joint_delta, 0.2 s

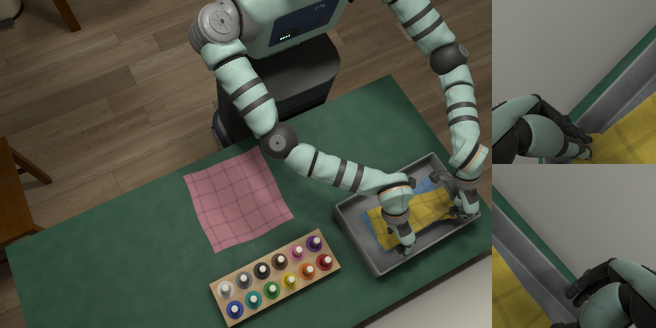R joints 78 11 -50 47 53 -76 69, 680 2 84, 0 0 -100, 100 4 0, 30, tips 13 18 105, 17 61 105, 3 61 105. L joints 63 34 -42 65 57 -76 61, 686 196 70, 0 0 -100, -100 -5 0, 0, tips 13 -34 106, 21 -41 105, 4 -42 106. Torso joints 227. Base. Camera 684 -459 1152, -32 17 -93, 44 90 1

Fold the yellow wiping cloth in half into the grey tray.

R500500500500500500500499t500500500i500499500m500500500 L505492498476495517486500t501478492i494513494m500508496 B500500500
